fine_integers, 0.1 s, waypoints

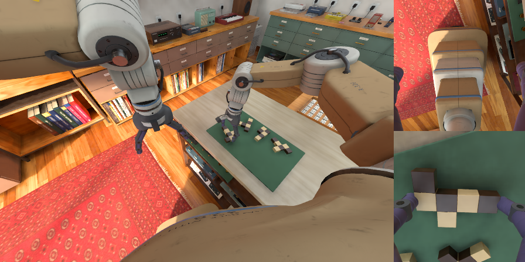R 436 -343 35, 0 0 -100, 100 2 0, 88, tips 0 -55 146, 0 50 146. L 347 -26 235, 0 0 -100, 0 -100 0, 126, tips 0 75 146, 0 -74 147. Base. Camera 103 -47 579, 58 -21 -79, -36 -93 -1
43558,-34271,3468,-22003,-22360,-9,8783,0,-5461,14596,0,4982,14640,34732,-2565,23468,-31400,-9,37,12610,0,7457,14601,0,-7408,14653,0,0,0

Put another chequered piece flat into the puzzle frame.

43127,-34947,5471,-22039,-22311,-13,7303,0,-1815,14096,0,45,13430,34668,-2537,23432,-31409,1,20,12610,0,7457,14601,0,-7408,14653,-2,-17,14
